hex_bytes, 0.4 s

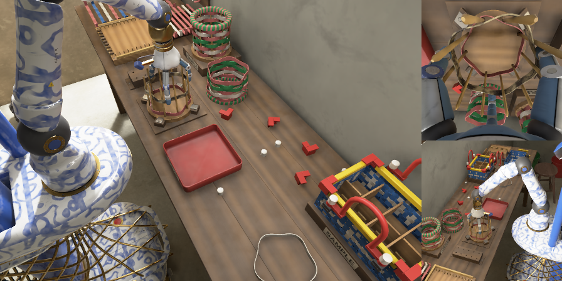R -145 650 781, 2 100 2, 3 -2 100, 136, tips 0 -79 147, 73 43 145, -55 33 147. Base. Camera 757, -1 77 63, 100 1 0

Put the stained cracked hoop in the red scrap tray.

7F97FB7688207FA80025C800800800800800800800800800800800800
